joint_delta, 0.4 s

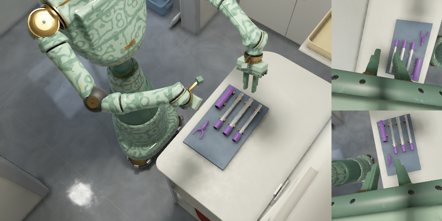R joints 55 14 -59 72 97 -89 158, 499 2 1208, 1 48 -88, 100 5 4, 34. L joints 62 22 -55 50 94 -77 127, 633 175 1217, 30 -39 -87, -95 -5 -30, 28. Torso joints 664. Base. Camera 947 -492 2503, -35 26 -90, 74 67 -9

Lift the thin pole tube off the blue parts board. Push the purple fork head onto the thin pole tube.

R513508480505512512503500 L495499517508490488507500 T471 B500500500
